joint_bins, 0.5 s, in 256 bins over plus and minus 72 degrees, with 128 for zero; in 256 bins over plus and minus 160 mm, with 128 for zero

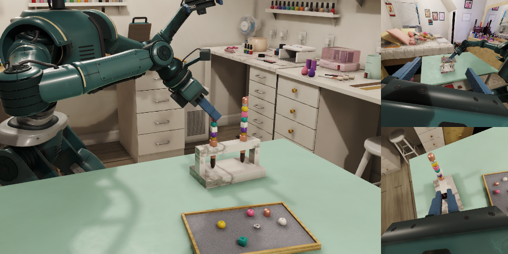R joints 73 70 -68 118 -111 58 27, 520 -253 179, 63 28 -73, 40 -92 0, 13. L joints 48 55 1 93 -51 82 -49, 450 288 421, 27 -96 -10, -94 -24 -22, 110. Torso joints 303. Base. Camera 569 -1219 470, -11 94 -32, 99 11 0

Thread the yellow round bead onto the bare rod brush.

128 129 128 129 128 129 129 57 128 128 128 128 128 128 128 255 128 128 128 128
